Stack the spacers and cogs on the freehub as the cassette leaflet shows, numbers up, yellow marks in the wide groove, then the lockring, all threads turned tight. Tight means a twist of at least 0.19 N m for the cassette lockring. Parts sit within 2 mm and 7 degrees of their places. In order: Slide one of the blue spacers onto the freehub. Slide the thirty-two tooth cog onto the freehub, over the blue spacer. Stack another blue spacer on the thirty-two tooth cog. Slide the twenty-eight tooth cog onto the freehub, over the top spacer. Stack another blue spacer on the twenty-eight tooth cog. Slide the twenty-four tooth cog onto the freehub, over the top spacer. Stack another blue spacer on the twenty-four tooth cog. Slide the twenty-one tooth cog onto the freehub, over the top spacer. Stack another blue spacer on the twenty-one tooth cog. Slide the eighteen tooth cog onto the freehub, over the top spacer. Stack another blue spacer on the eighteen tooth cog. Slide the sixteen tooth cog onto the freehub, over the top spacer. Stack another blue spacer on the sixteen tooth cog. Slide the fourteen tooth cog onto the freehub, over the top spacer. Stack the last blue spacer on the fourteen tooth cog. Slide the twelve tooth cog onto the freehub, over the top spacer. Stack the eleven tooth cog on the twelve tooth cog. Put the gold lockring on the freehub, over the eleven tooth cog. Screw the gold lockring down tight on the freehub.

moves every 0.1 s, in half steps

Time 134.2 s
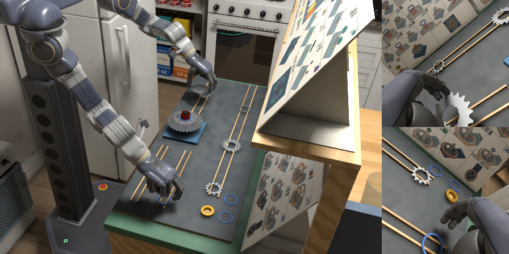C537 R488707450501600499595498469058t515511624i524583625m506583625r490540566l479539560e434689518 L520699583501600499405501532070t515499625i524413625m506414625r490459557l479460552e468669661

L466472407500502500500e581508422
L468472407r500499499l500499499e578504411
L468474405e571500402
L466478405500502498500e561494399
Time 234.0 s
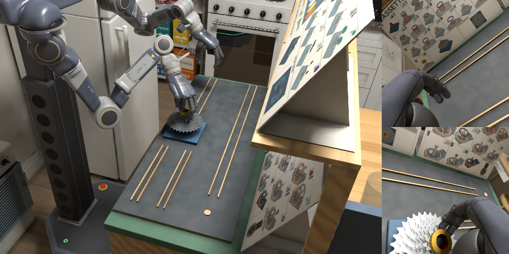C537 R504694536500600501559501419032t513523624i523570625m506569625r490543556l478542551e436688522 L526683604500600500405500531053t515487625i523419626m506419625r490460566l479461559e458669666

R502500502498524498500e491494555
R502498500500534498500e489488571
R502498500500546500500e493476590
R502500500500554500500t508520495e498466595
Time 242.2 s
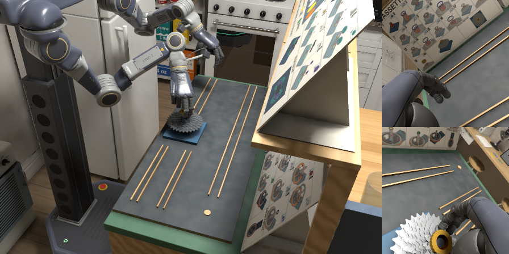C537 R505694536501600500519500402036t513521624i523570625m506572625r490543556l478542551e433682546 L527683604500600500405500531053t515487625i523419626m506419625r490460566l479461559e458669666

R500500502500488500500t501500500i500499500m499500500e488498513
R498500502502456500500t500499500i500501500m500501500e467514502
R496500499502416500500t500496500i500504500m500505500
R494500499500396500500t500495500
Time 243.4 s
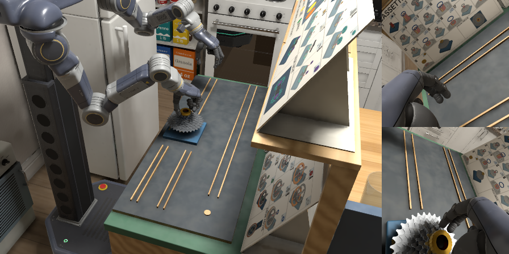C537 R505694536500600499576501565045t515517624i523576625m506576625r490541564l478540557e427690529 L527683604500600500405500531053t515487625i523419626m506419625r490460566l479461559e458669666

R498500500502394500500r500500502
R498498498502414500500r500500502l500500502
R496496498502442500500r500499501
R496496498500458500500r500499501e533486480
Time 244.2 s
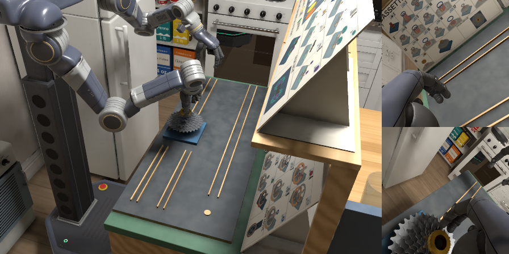C537 R505694537500600499494501600045t515517624i523576625m506576625r490540566l479539559e445683512 L527683604500600500405500531053t515487625i523419626m506419625r490460566l479461559e458669666

R498500498502442502500e539462416
R496500498500442502500t500504500i501496500m501496500e539456428
R496500498500464500500t500505500i501495500m501495500
Rt500505500i500495500m500495500
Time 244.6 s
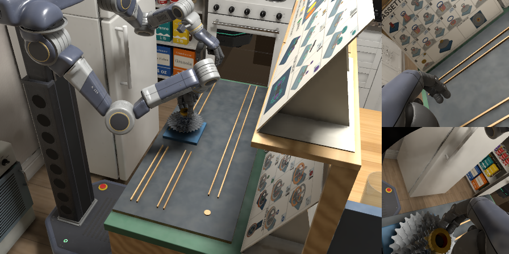C537 R505694536500600499461501592038t515520624i524573626m507573625r490540566l479539559e453676498 L527683604500600500405500531053t515487625i523419626m506419625r490460566l479461559e458669666

Rt500505500i500495500m500495500
Ri500494500m500494500
Rt500501500i500499500m500499500
Rt501508498i499497499m500496498r500500499l500500499
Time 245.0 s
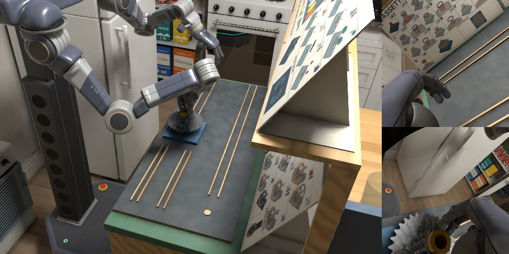C537 R505694537500600500462500592036t514520625i524571626m506571626r490540566l479539559e453676499 L527683604500600500405500531053t515487625i523419626m506419625r490460566l479461559e458669666

Rt502515497i499494498m500493497r500500497l500500497
Rt502520495i499490497m500490496
Rr500500497
Rm499489496r500500497l501501498
Rr500500497l501501498
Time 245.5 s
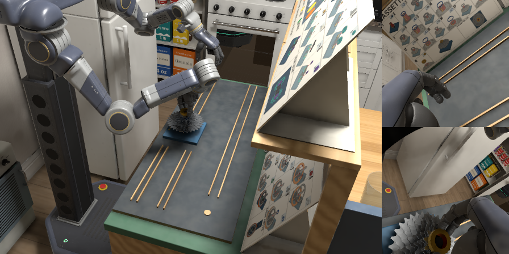C537 R505694537500600500462500592033t515522624i524570625m507571626r490540562l479540556e453676499 L527683604500600500405500531053t515487625i523419626m506419625r490460566l479461559e458669666

Rr500500497l500501498
R496498498500508500500e497500490
R496500498500546500500r500500497l500500498e470520486
R496500499500586500500
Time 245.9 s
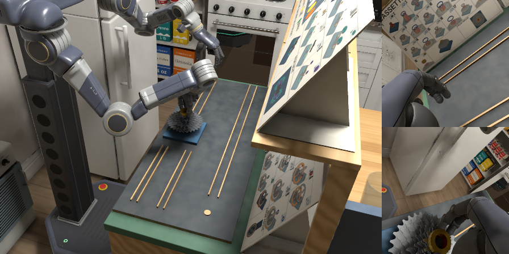C537 R505694537499600500476500597033t513523624i525569625m506571625r490540560l479541554e450678497 L527683604500600500405500531053t515487625i523419626m506419625r490460566l479461559e458669666

R496500499500606500500
R498500500500610500500t506519496r500501498l500501498
R498500500498610500500
R498500502498610500500
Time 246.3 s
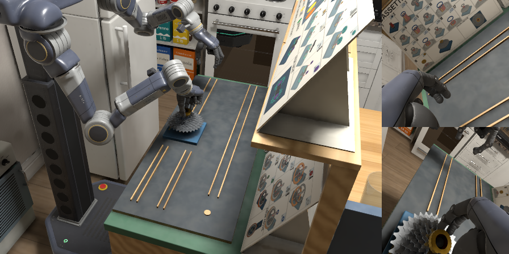C537 R505694536499600500545500589033t512522624i525569625m506571625r491540557l479541552e434688501 L526683604500600500405500531053t515487625i523419626m506419625r490460566l479461559e458669666

R498500502498610500500t507519495r499502499
R496500501498610500500
R496500501498610500500
R498500502498610500500
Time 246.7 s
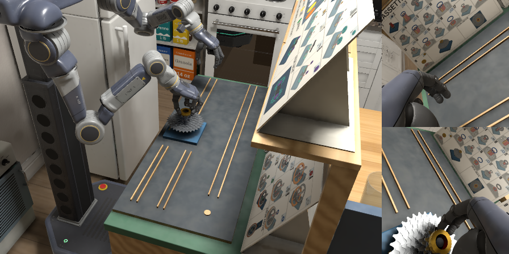C537 R505694536499600500599501516033t512522624i524569625m506571625r490542556l478542551e425692507 L527683604500600500405500531053t515487625i523419626m506419625r490460566l479461559e458669666

R498500502498610500500t508520495r500501500
R498500504498604500500
R498498504498580500500
R499498504498554500500
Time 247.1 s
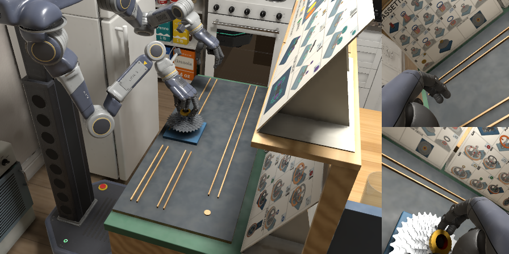C537 R505694536500600501584500445033t513522624i524569625m506571625r490543556l478542551e432690513 L527683604500600500405500531053t515487625i523419626m506419625r490460566l479461559e458669666

R500498502500542500500
R500498502500538500500
R502498502500538500500e515492544
R502498502500540500500t509520495i498492498e496494580
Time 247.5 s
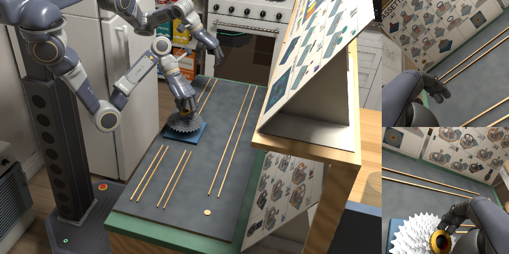C537 R505694536501600500563500423033t513522624i524568625m506571625r490543556l478542551e436688519 L526683604500600500405500531053t515487625i523419626m506419625r490460566l479461559e458669666

R500498502500544502500e488488597
R500498502500546502500e490478595
R500498502500548500500e497472590
R500498502500548500500t506519496i499493499m500490497e500466583
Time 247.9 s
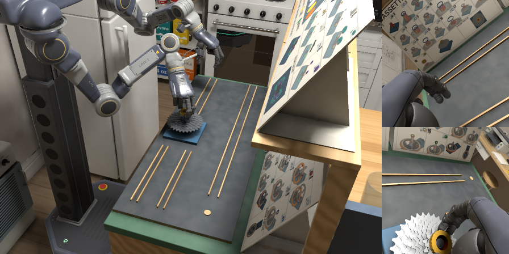C537 R505694536501600500533500406034t515521624i523568625m506571625r490543556l478542551e433685539 L526683604500600500405500531053t515487625i523419626m506419625r490460566l479461559e458669666

R499498504500534500500t503508499i500497500m500495499e502472561
R499500504500514500500t500499500i500501500m500501500
R500500502500500502500t500498500i500501500m500502500e496492516
R498500502502490502500t501500500i500499500m500499500e490496513
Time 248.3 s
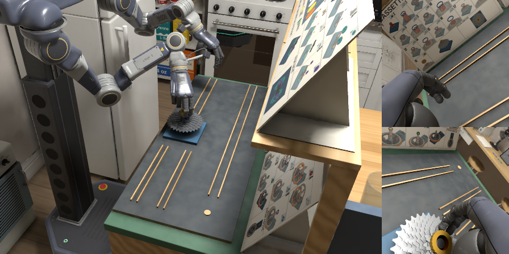C537 R505694536500600500519500402036t514520624i523570625m506572625r490543556l478542551e433681547 L527683604500600500405500531053t515487625i523419626m506419625r490460566l479461559e458669666

R498500502502460500500t501500500i500500499m500501500e469512504
R496500501500420500500t500497500i500503500m500503500
R494500499500396500500t500495500i500505500m500505500
R496500499500392500500i500504500m500505500e454538446
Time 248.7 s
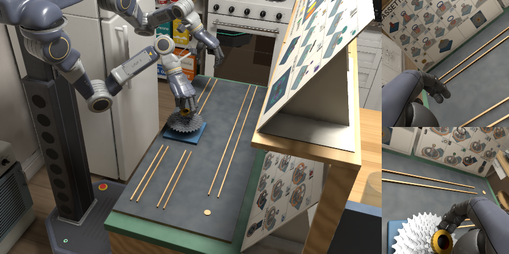C537 R505694537500600500566500425041t515518624i523573625m506575625r490543556l478542551e424687542 L526683604500600500405500531053t515487625i523419626m506419625r490460566l479461559e458669666

R498500498500392500500t500498500i500501500m500502500
R498498500502392500500t500501500i500501500r500498504l500498504
R498498500502392500500m500499500r500499504l500499503 L498500500
R498500500502392498500i501501500r500498507l501498506
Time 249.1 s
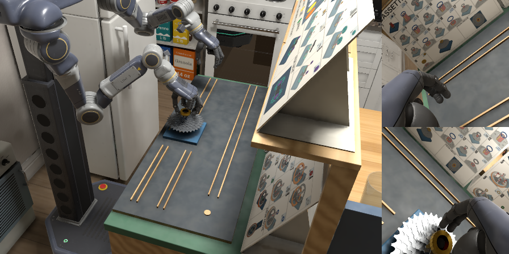C537 R505694537499600500600501498045t515517624i523575625m506577625r490541559l478540554e420692532 L527683604500600500405500531053t515487625i523419626m506419625r490460566l479461559e458669666

R496500498502392498500i501501500
R496500498502392500500r500499505l501499504
R498498498502390500500r500500502l500500502
R498498498502390500500r500500502l500500502
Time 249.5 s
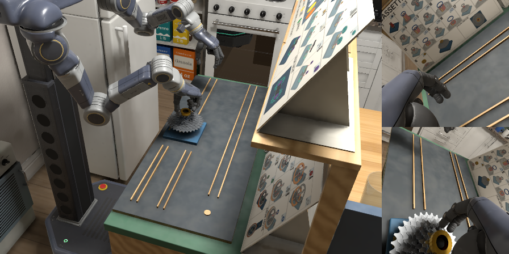C537 R505694537500600499569500572044t515517624i524576625m506576625r490540565l479539558e430689529 L526683604500600500405500531053t515487625i523419626m506419625r490460566l479461559e458669666

R498498498502412500500
R498498498502438500500
R498496500500452500500e536486472
R498496500500458500500e528492437
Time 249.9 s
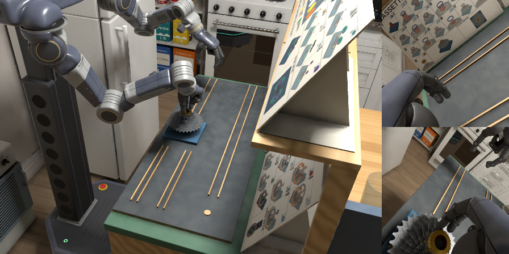C537 R505694537501600500522500598044t515517624i524576625m506576625r490540566l479539560e442684525 L527683604500600500405500531053t515487625i523419626m506419625r490460566l479461559e458669666

R496500498500460502500e525492418
R496502498500452502500e527482413
R498500498502442500500e535470412
R496500498502438500500e541458417
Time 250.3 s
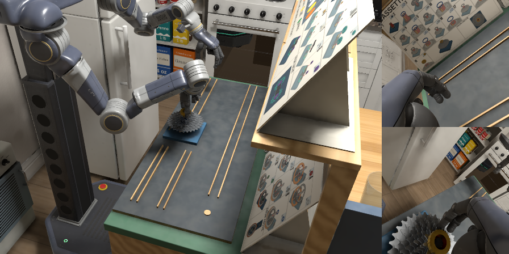C537 R505694537500600499484501599044t515517624i524576625m506576625r490540566l479539560e448681506 L527683604500600500405500531053t515487625i523419626m506419625r490460566l479461559e458669666

R496500498500446500500t500505500i500496500m500495500e536456436
R496498498500472500500
Rt500505500i500496500m500495500
R496498501502500500500t500504500i500496500m500495500
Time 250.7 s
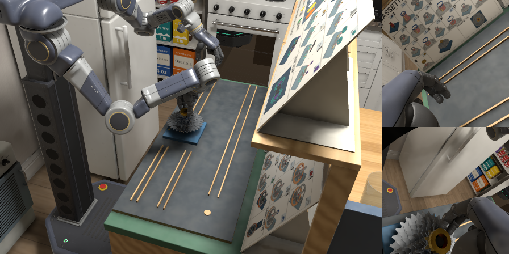C537 R505694536500600499460501592037t515521624i524572625m506572626r490540566l479539560e453675498 L527683604500600500405500531053t515487625i523419626m506419625r490460566l479461559e458669666

R498500500t500499500i500496500m500495500
Ri500496501m500499500
Rt500504499i499500500m500497499
R498500498t501513498i499497499m500495498r500500498l500500498
Rt501519496i499494498m500491497r500500497
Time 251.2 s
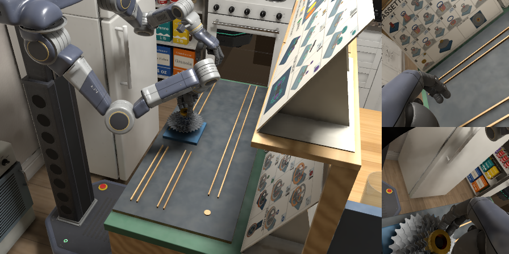C537 R505694537500600500460500592035t515521624i524570625m506571626r490540565l479539559e453675498 L526683604500600500405500531053t515487625i523419626m506419625r490460566l479461559e458669666

Rt502520495i499491498m500490496l501500497
Rm500488496r500500497l501501497
Rr500500497
Rl501500498
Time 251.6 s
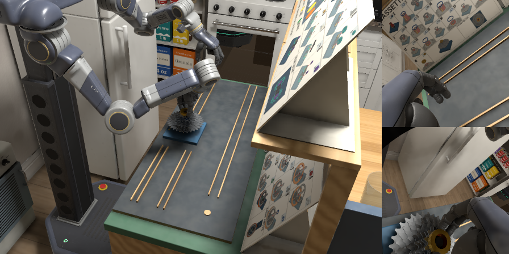C537 R505694537500600500460500592033t515522624i524570625m506571626r490540561l479540555e453675498 L527683604500600500405500531053t515487625i523419626m506419625r490460566l479461559e458669666

Rt501519496r500500497l500500498
hold
R498500498498518500500t502524493i499489497m500486495r500501497l500500498e492504483
R498500498498560500500t502526493i498488497m500485495l500501498e462522463
R498500500500596500500i498488497r500501498
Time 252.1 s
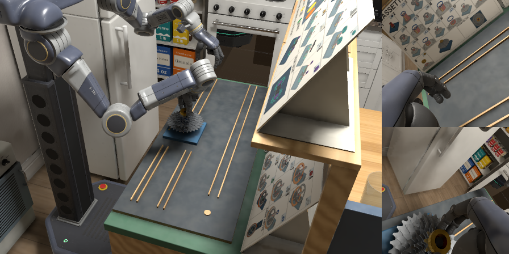C537 R505694536500600499480501598033t513523624i524569625m507571626r490541558l479540553e449677494 L527683604500600500405500531053t515487625i523419626m506419625r490460566l479461559e458669666

R498500500500610500500t505526492m499484494
R498500500500612500500
R498500500498612500500t507526492i498490497r499501499l500501499
R498500500498610500500
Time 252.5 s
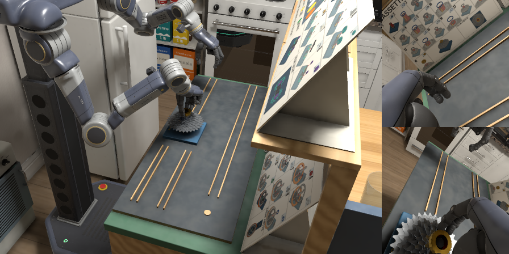C537 R505694536499600500559501580033t512522624i524569625m507571626r490541557l478541552e433688498 L526683604500600500405500531053t515487625i523419626m506419625r490460566l479461559e458669666

R498500500498610500500
R498500500498610500500t508527492r500501499
R498500500498610500500
R498500500498612500500
